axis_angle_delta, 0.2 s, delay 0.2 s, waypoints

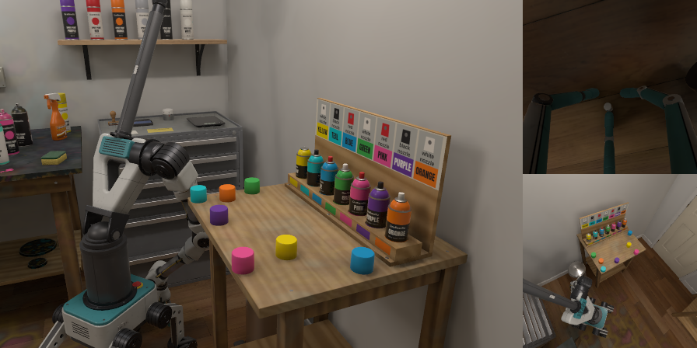R 320 35 22, 1 0 -100, -9 100 0, 40, tips 0 -27 200, 22 13 200, -23 12 200. Base. Camera -934 -1123 1364, 84 43 -33, 45 -89 1

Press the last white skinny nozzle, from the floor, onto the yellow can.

position: 0.3 0.4 -0.1; rotation: 0.54 0.81 -0.23 0.1; gripper: 4.1; index: 0.0 0.0 0.0; middle: 0.0 0.1 0.0
base: 0.0 0.0 0.0
